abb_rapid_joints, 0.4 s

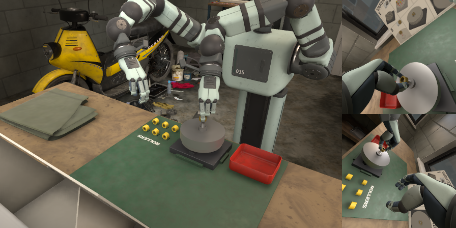R joints 134 33 47 76 36 -49 -89, 574 -181 165, 0 0 -100, 42 91 0, 42, tips 13 12 104, 20 66 105, 5 67 105, -9 34 55. L joints 141 -9 56 90 70 -19 29, 509 3 127, 0 -1 -100, -88 -48 0, 6, tips 13 -25 104, 13 -52 105, 6 -37 55, -9 -35 49. Torso joints 630. Base. Camera 1122 312 519, -72 -49 -49, -57 82 1
T_ROB_R: MoveAbsJ [134.0,32.9,46.9,75.9,35.6,-49.1,-88.9], vmax, fine, tool0;
T_ROB_R: g_MoveTo 41.7;
T_ROB_R: Set_thumb [12.7,12.1,104.2];
T_ROB_R: Set_index [19.6,66.3,105.0];
T_ROB_R: Set_middle [5.3,66.6,104.8];
T_ROB_R: Set_ring [-8.6,33.5,55.2];
T_ROB_L: MoveAbsJ [140.9,-9.2,56.4,90.3,70.5,-19.0,28.7], vmax, fine, tool0;
T_ROB_L: g_MoveTo 6.4;
T_ROB_L: Set_thumb [12.8,-25.3,104.1];
T_ROB_L: Set_index [12.9,-51.7,105.2];
T_ROB_L: Set_middle [5.6,-37.0,54.7];
T_ROB_L: Set_ring [-8.7,-35.2,48.7];
Set_torso [630.3];
Set_base [0.0,0.0,0.0];

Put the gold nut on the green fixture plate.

T_ROB_R: MoveAbsJ [133.9,32.9,47.1,76.2,35.5,-48.8,-88.7], vmax, fine, tool0;
T_ROB_R: g_MoveTo 41.6;
T_ROB_R: Set_thumb [12.8,12.0,104.2];
T_ROB_R: Set_index [19.5,66.4,105.0];
T_ROB_R: Set_ring [-8.6,33.5,55.1];
T_ROB_L: MoveAbsJ [141.7,8.3,49.6,96.9,51.9,-10.1,-1.1], vmax, fine, tool0;
T_ROB_L: g_MoveTo 0.0;
T_ROB_L: Set_thumb [13.7,-38.6,100.2];
T_ROB_L: Set_index [15.2,-37.6,100.2];
T_ROB_L: Set_middle [5.6,-37.0,53.4];
T_ROB_L: Set_ring [-8.7,-35.8,47.4];
Set_base [0.0,0.2,0.0];
